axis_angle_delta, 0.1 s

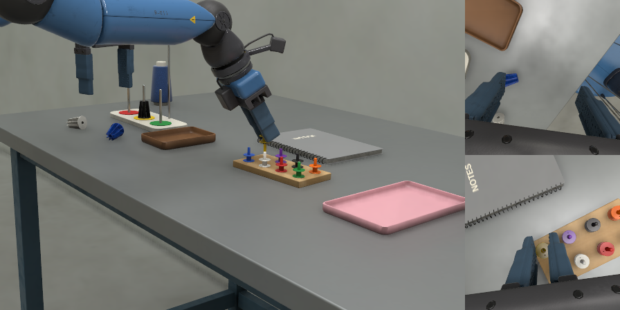R 731 -146 60, 51 -5 -86, -11 -99 0, 19. L 514 78 126, 1 0 -100, -90 -43 -1, 94. Camera 87 -1111 323, 49 83 -26, 86 -51 2

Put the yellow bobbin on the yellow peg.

right position: 0.0 0.0 -0.4; gripper: 0.0
left position: 0.0 0.0 0.0
